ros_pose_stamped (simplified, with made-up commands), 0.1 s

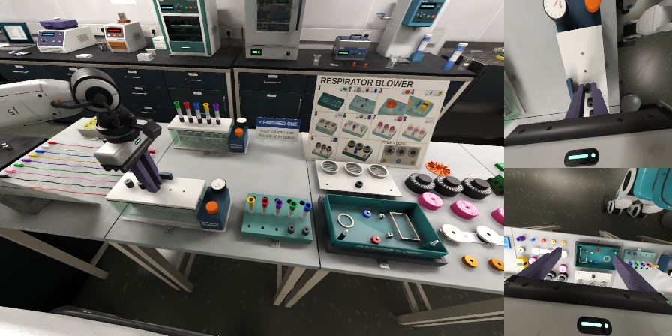R 320 -380 366, 0 0 -100, 0 100 0, 128. L 415 330 131, 0 1 -100, -100 -2 0, 17. Base. Head 9 46. Camera 149 13 516, 69 11 -71, 16 -99 0
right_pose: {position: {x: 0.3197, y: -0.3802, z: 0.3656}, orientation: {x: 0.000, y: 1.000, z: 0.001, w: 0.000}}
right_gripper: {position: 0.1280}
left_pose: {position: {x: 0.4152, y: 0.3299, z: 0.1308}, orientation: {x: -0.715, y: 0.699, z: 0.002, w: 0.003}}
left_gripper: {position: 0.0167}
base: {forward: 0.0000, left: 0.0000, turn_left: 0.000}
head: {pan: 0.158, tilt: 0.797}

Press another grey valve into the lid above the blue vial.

right_pose: {position: {x: 0.3198, y: -0.3802, z: 0.3666}, orientation: {x: 0.000, y: 1.000, z: 0.000, w: 0.000}}
left_pose: {position: {x: 0.4153, y: 0.3298, z: 0.1288}, orientation: {x: -0.715, y: 0.699, z: 0.002, w: 0.004}}
left_gripper: {position: 0.0277}
base: {forward: -0.0001, left: 0.0001, turn_left: 0.001}
head: {pan: 0.159, tilt: 0.796}
